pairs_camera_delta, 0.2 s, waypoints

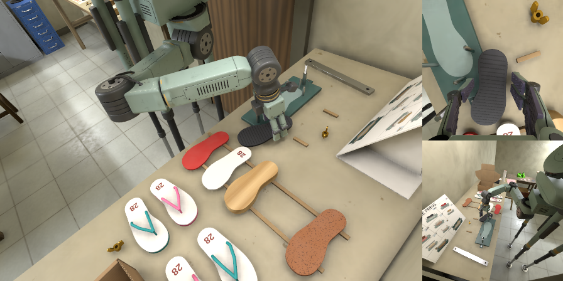R 195 -48 781, 29 52 80, 37 71 -60, 73. Base. Camera 632, -17 -63 -76

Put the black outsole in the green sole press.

position x=+1 y=+2 z=+3 rotation rx=-0.1 ry=+0.0 rz=+0.0 | base forward=+0 left=+0 turn_left=+0.0
